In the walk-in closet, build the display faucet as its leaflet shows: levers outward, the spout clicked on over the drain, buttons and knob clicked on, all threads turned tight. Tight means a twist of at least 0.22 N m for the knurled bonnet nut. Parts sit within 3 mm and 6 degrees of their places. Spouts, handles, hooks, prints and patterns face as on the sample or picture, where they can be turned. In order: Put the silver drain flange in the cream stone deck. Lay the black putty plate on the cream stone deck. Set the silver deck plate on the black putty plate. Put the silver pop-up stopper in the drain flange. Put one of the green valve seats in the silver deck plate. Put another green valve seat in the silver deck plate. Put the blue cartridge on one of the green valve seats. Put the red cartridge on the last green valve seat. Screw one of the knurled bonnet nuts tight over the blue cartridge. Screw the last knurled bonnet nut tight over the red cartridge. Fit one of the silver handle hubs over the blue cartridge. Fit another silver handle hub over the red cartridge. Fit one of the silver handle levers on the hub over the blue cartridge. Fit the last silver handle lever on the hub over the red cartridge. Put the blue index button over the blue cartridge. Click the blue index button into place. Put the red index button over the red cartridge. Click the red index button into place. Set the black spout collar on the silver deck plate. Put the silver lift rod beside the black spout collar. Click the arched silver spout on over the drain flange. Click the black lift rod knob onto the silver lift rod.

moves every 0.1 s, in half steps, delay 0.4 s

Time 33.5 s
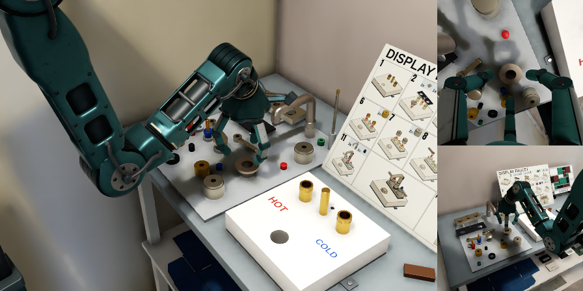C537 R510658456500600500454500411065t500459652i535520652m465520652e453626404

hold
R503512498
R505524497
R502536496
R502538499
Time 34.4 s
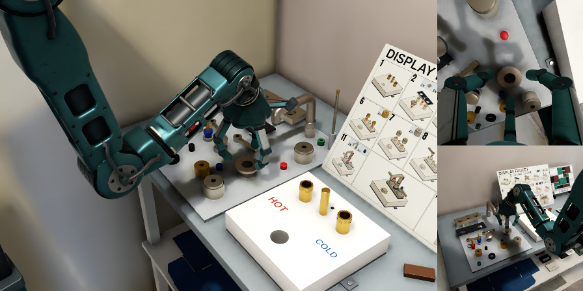C537 R511662456500600500455500411065t500459652i535520652m465520652e452626403

hold
Rt500502500i498499500m502499500
Rt500505500i496498500m504498500
hold
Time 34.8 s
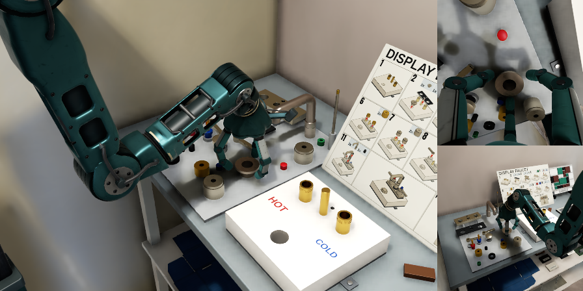C537 R511668456500600500454500411065t500459652i535520652m465520652e451626403

Rt500504500i496498500m504498500
Rt500504500i496498500m504498500
Rt500504500i496498500m504498500
Rt500504500i496498500m504498500
Rt500501500i496498500m504498500
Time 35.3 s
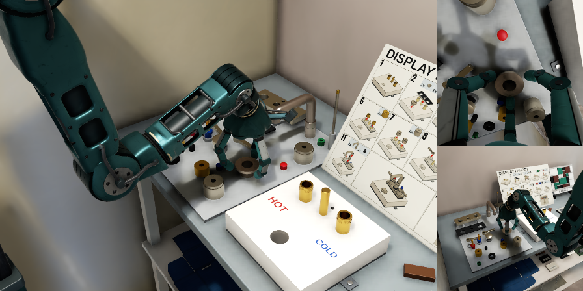C537 R511668456500600500454500411058t500463652i532519652m468519652e451626403

Rt500503499i496498499m504498499
Rt500511497i487493495m513492495
R500502500t500518493i479488490m522488490
Rt500520492i476486488m524486488
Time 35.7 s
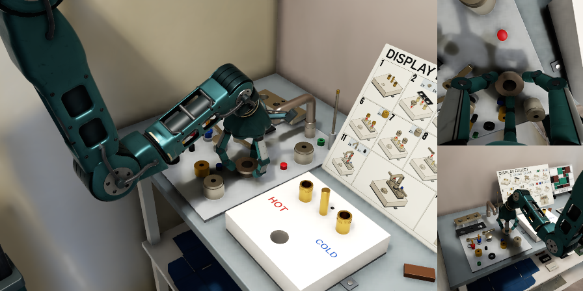C537 R511668456500600500454500411049t500467652i528516653m472516653e451626403

Ri477487489
Ri478487490
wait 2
R502482499
R503460493
R511444476
R517444456
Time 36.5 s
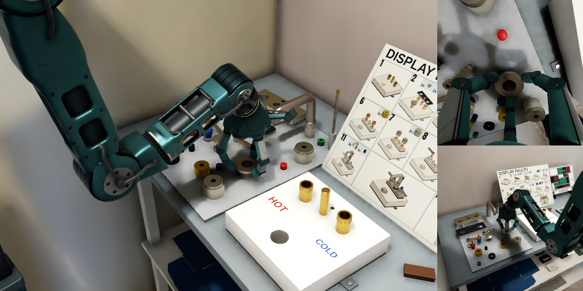C537 R511668456500600500454500411045t500469652i527515651m473515652e450626402

R523450433
R528462415
R529474405500498500500
R528482403
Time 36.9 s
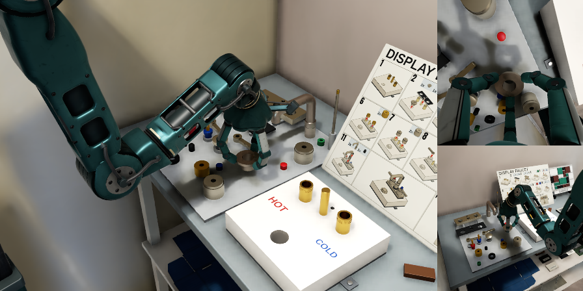C537 R512661454500600500454500411045t500469652i527515651m473515652e452626403

R524490401500500500500
R522494398
R517500398
R515502399
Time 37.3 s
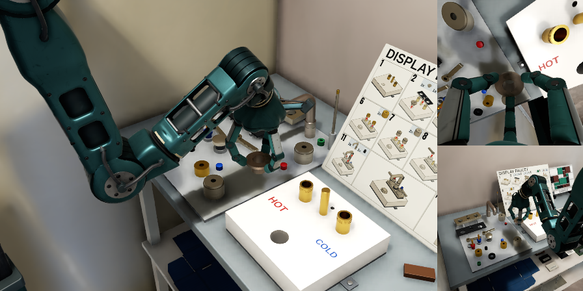C537 R517652438500600501454501411045t500469652i527515651m473515652e454626400

R511506404
R508510414
R505518437
R502524463500500500500
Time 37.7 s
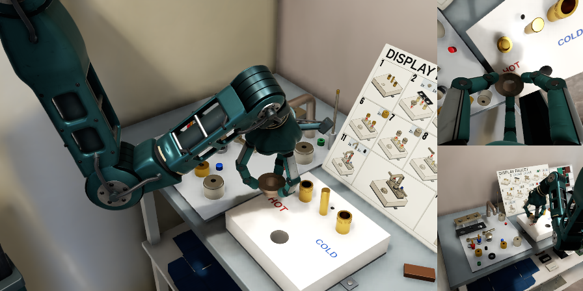C537 R521650417500600501454501411045t500469652i527515651m473515652e456626396

R499518484
hold
hold
hold
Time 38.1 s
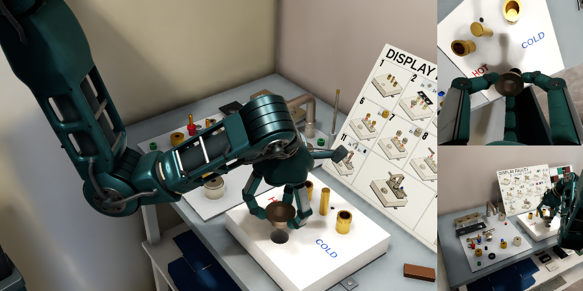C537 R523652400500600501454501411045t500469652i527515651m473515652e457626392

hold
R500504500
R498508501
R498512501
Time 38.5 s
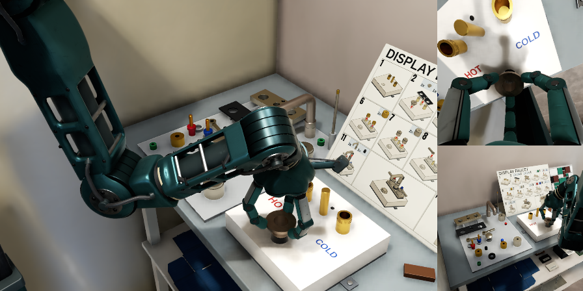C537 R523654398500600501454501411045t500469652i527515651m473515652e456626392

R498512501m523485489
R500512500m523485489
R500512500m523485489
R500512500m523485489
R500512500m523485489
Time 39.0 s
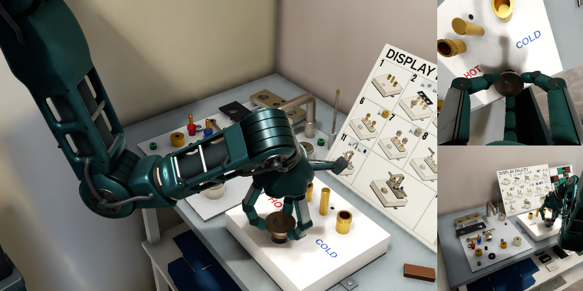C537 R523655398500600501454501411045t500469652i527515651m473515652e456626392

R500512500m523485489
R500512500m522485489
R500512500m522485489
R500514500m522485489
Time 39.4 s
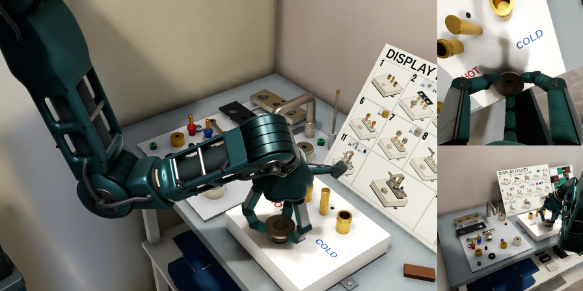C537 R523657398500600501454501411045t500469652i527515651m473515652e455626392

R500514500m522485489
R500512500m522485489
R500508500m522485489
R500506500m522485489
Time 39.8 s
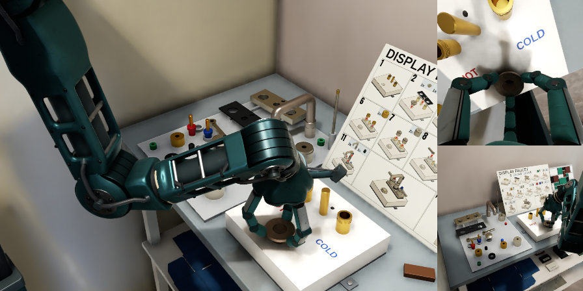C537 R523659398500600501454501411045t500469652i527515651m473515652e454626392

Rm522485489
Rm522485489
Rm522485489
Rt500510497i489493496m512492496
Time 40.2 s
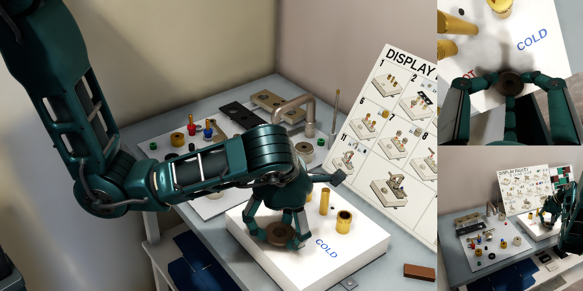C537 R523661398500600501454501411045t500469652i527515651m473515652e453626392

R500502500t500499500i499500500m501500500
Ri501500500m499500500
Rt500499500i501501500m499501500
Rt500499500i502501500m498501500
Rt500498500i502501500m498501500
Rt500495500i505503500m495503500
Rt500496500i506503500m494503500
Ri506503501m494503501
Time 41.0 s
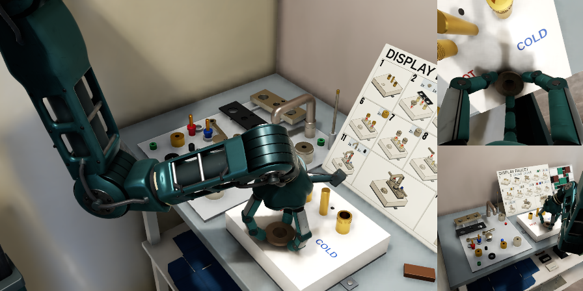C537 R523661398500600501454501411050t500466652i528516652m472516652e453626392

Rm495503501
Ri503502501
hold
hold
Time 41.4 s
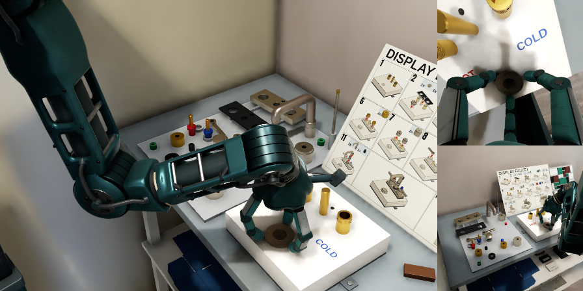C537 R523661398500600501454501411059t500462652i533519652m467519652e453626392

Ri502501501
Rm499501500
hold
Rm501500500
R501490502t500493500i508504500m496502500
R502468503t500488500i514508500m492505500
R505442516500498500500t500488500i511506500m491505500
R509426535i505503500
R513424561
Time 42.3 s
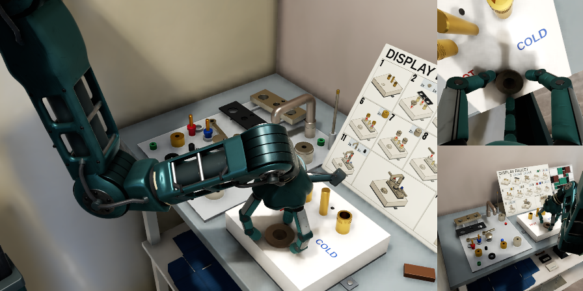C537 R523661398500600501454501411064t500461652i535520653m464521652e453626392

R517436584i499499500
R516454602
R516468609
R513480611501498502500
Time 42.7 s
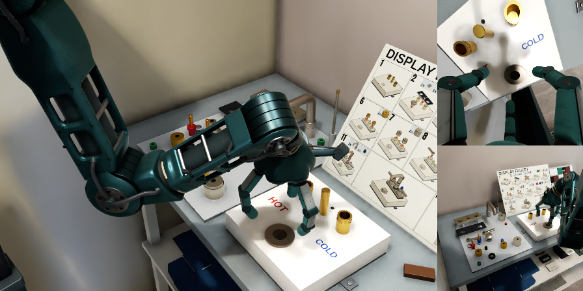C537 R524648402500600501455501411087t500449652i546527653m456526653e458625392

R509486613
R506492615
R503498615
R498500614
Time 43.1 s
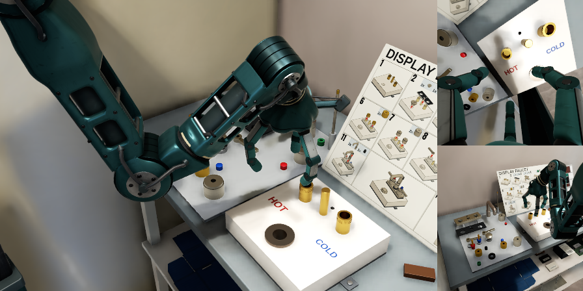C537 R527639423500600501455500411087t500448652i545526653m455526652e467623398

R496502615
R493502614502498499500
R488502613
R483502614
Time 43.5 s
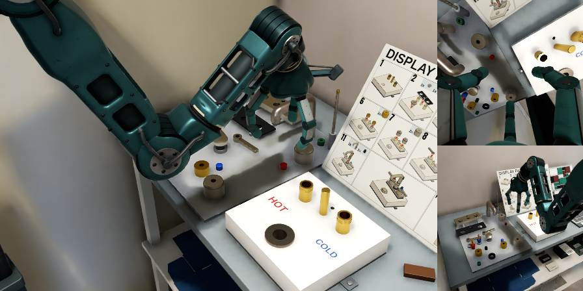C537 R528637446499600501456500410087t500448652i545526653m455526652e472620408

R481502613500500500500
R481508606
R480518594
R482544574502498499500
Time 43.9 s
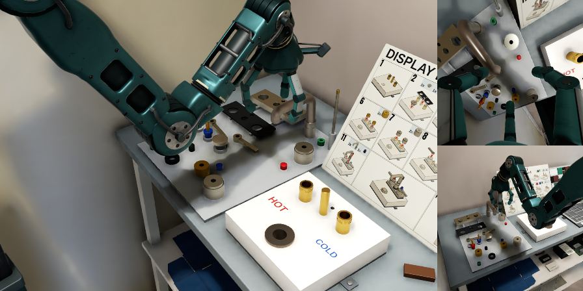C537 R526637470499600501457500410087t500448652i545526653m455526652e474617419

R485574558
R489598538
R493608522
R497598509
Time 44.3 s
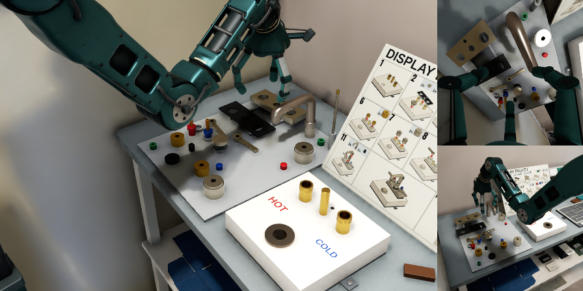C537 R522639490499600500457499410087t500448652i545526653m455526652e475612430

R499578503
R502550499
R502524499
R502508499
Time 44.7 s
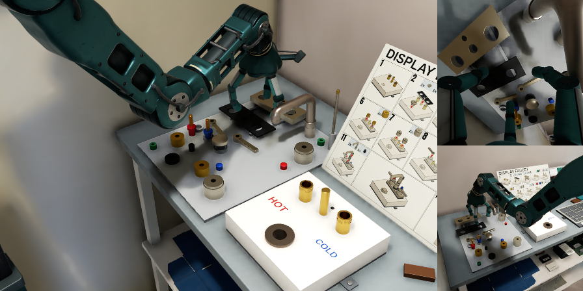C537 R520658498499600500458499409087t500448652i545526653m455526652e471612432

hold
hold
hold
hold
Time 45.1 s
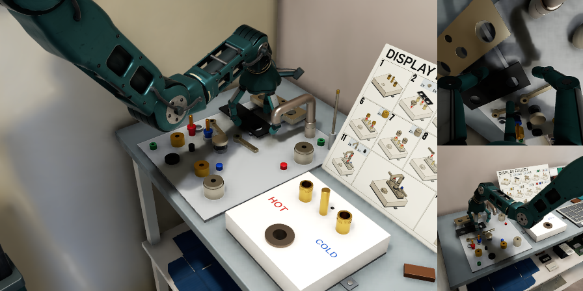C537 R520667498499600500458500409087t500448652i545526653m455526652e471613431

R500512500
R500520500497500499500
R500526500
R501522502499502498500
hold
R500506500
hold
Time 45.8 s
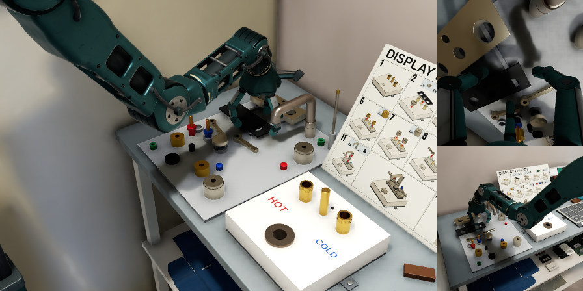C537 R520668498499600500458500409087t500448652i545526653m455526652e470613431

Rt500505500i496498500m504498500
hold
Rt500505500i496498500m504498500
Rt500505500i496497500m504497500
Rt500505500i496497500m504497500
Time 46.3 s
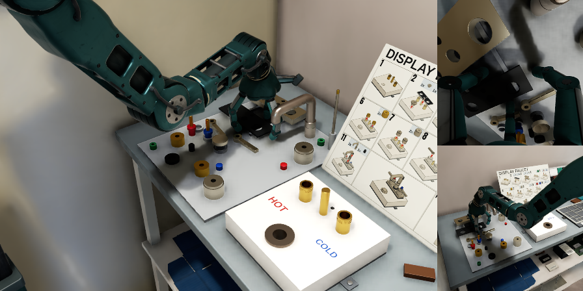C537 R520671498500600499457500410087t500448652i545526653m455526652e470613432

Rt500505500i495497500m504497500
Rt500505500i495497500m504497500
Rt500505500i495497500m504497500
Rt500500501i495497500m501500500
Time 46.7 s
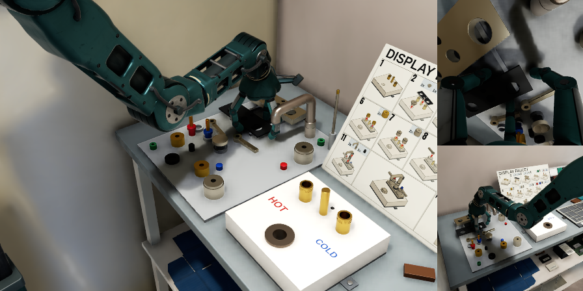C537 R520671498500600499457500410077t500454652i541524653m459523653e470613432

Rt500501500i498499500m502499500
Rt500508498i491495497m510494497
Rt500516495i483490494m519489494
Rt500520494i478487492m524486492
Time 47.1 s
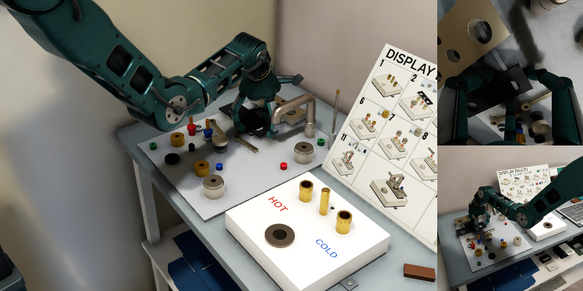C537 R520671498500600499457500410066t500459653i536521653m463521653e470613432

hold
Ri481489493
Rm522486492
Rm522486492
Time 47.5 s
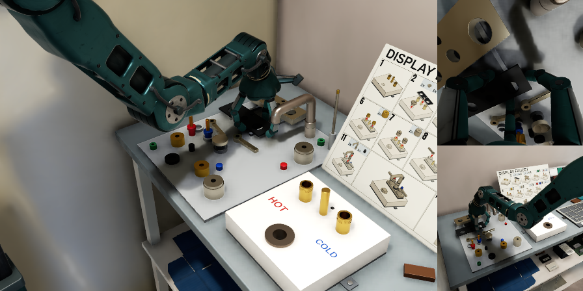C537 R520671498500600500457500410062t500460652i533519652m465520652e470613432

Rm522486492
Ri483490494m522486492
R500490500m522485492
R500468500m522485492
R502438496i484490494m521485492
R505412492m521485492
R511398483m521484492
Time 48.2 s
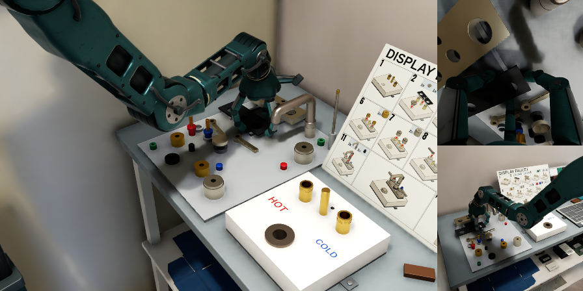C537 R520671498500600500457500410060t500461652i530518652m465520652e470613432

R517394475501502502500m521484492
R524400460i484490494m521484492
R532412446i484490494m521484492
R538428430i484490494m521483492
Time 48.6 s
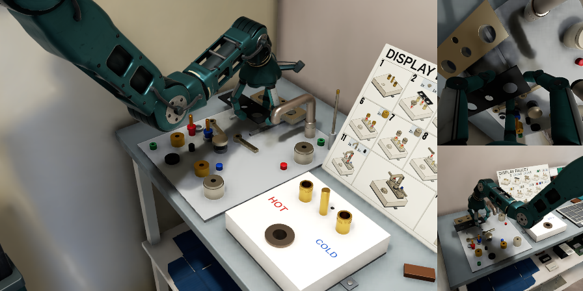C537 R521659497500600500457500410060t500461652i530518652m465520652e471613432

R544446417i484490494m520483492
R547466407i484490494m520483492
R548482402498502501500i484490494m520483492
R547496396i484490494m520482492
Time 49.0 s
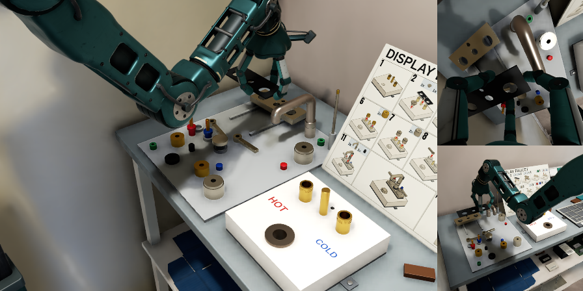C537 R525639490500600501456501410060t500461652i530518652m465520652e475611431

R544502395i484490494m520482492
R541504394i484490494m520482492
R538504394501502502500i484490494m520482492
R533508393i485490495m520482492
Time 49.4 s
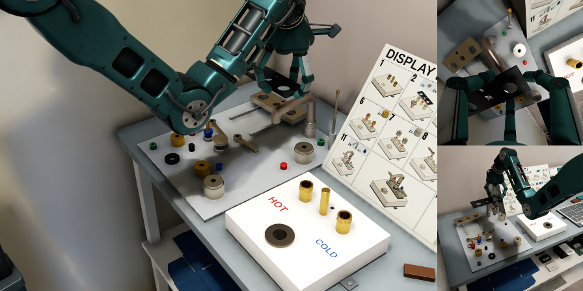C537 R534630472500600500456500410060t500461652i530518652m465520652e482611424

R532510391i485490495m520482492
R530512392i485490495m520481492
R527516392t500519494i485490495m520481492
R523520392i485491495m520481492
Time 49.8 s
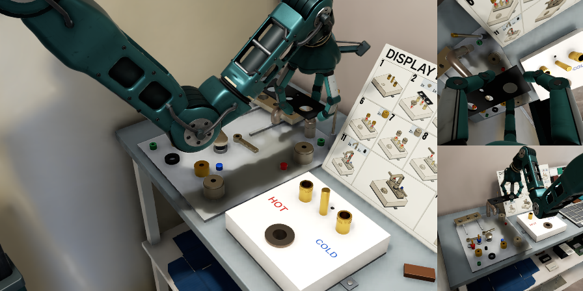C537 R543630450499600501455500411060t500461652i530518652m465520652e485612414

R521526393498502501500i485491495m520481492
R518534400i486491495m520481491
R515544409i486491495m520481491
R511550433i486491495m520481491
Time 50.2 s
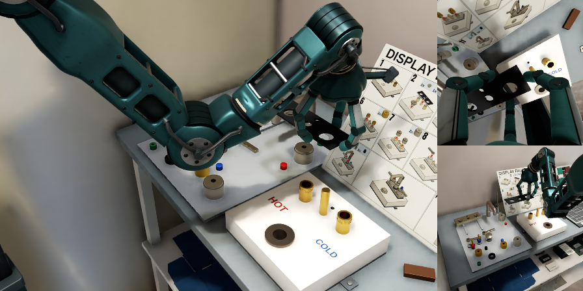C537 R549632428499600501454500411060t500461652i530518652m465520652e487613403

R505550461i486491495m520480491
R502540484i486491495m520480491
R499522496i486491495m520480491
Ri487491495m520480491
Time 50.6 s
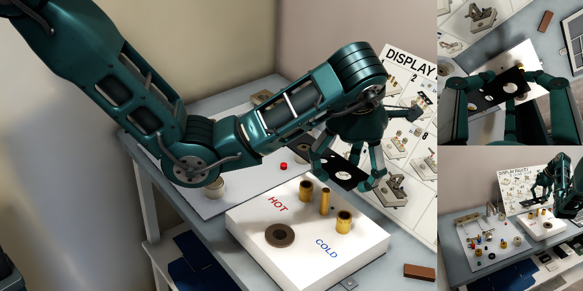C537 R553639407498600501454500411060t500461652i531518652m465520652e487613393

Ri487491495m520480491
Ri487491496m520480491
Rt499519494i487491496m520480491
Rt499519494i487491496m519480491
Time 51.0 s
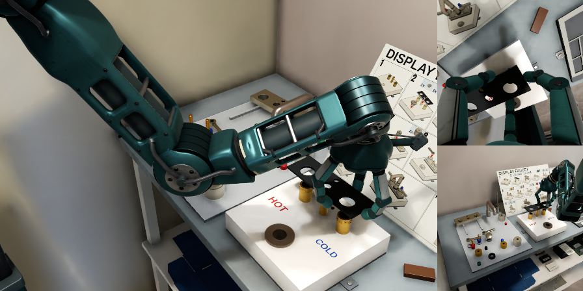C537 R553646401498600500454500411060t500461652i531518652m465520652e485614391

Rt499519494i487491496m519480491
Rt499519494i488491496m519479491
Rt499519494i488492496m519480492
Ri488492496m519480492
R500504500502502499500t499519494i488492496m518479492
R500506500t499519494i488492496m519479491
R500508500t499519494i488492496m519479491
R500508500t499519494i488492496m518479491
R500510500i489492496m518479491
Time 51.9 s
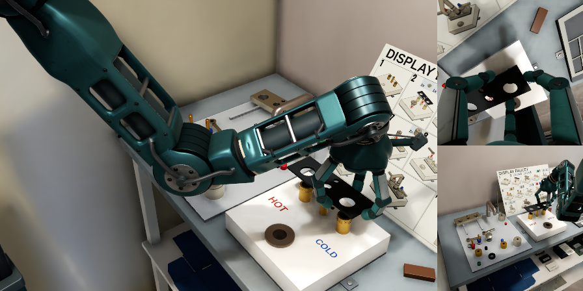C537 R553646401498600500454499411060t500461652i531518652m465520652e485615391

R500512500t499519494i489492496m518479491
R500514500i489492497m518479492
R500514500t499518494i489492497m518479492
R500514500t499519494i489492497m518479492
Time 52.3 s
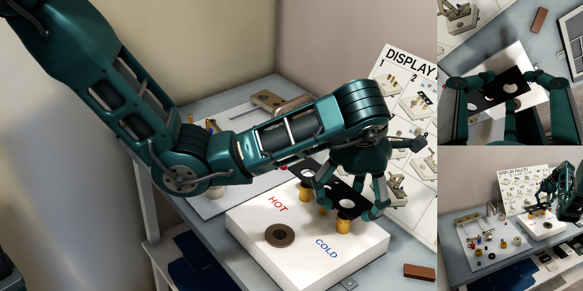C537 R553647401499600501453500412060t500461652i531518652m465520652e484615391

R500512500t499519494i489492496m518479492
R500512500t499518494i489492496m518479492
R500512500t499518494i489492496m517479492
R500514500t499519494i489492496m518479492
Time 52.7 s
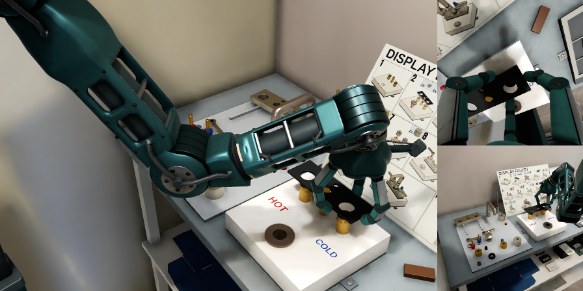C537 R553650401499600501453500412060t500461652i531518652m465520652e484615391

R500512500i490492497m518479492
R500512500t499519495i490492497m518479492
R501512502t499518494i490492496m518479492
R500514500t499518494i490492496m517479492
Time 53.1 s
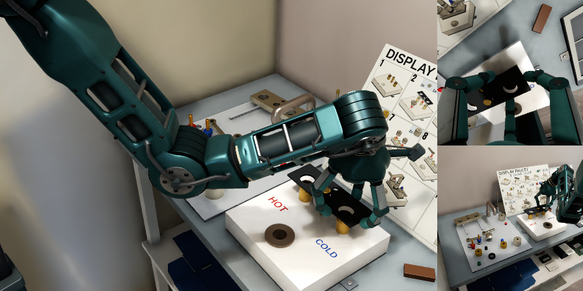C537 R553652401499600501453500412060t500461652i531518652m465520652e483616391

R500512500i490492497m518479492
R500512500t499519495i490492497m518479492
R500512500t499519495i490492497m518479492
R500514500t499518495i490492497m518479492
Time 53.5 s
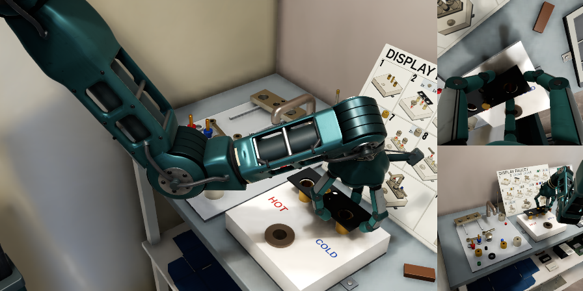C537 R553654402499600501453500412060t500461652i531518652m465520652e483616391

R500514500i490492497m518479492
R500514500t499519494i490492497m518479492
R500512500t499519494i490491497m518479492
R500512500t499519494i490491497m518479492
